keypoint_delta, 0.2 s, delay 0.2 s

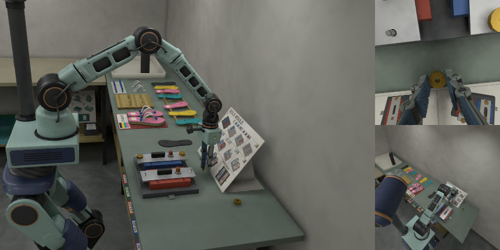R 137 773 1301, 1 100 -1, -41 1 91, 28. Base. Camera 1559, 3 41 91, 100 -8 0

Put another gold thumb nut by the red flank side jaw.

R497448497499499512501499487 B500500500
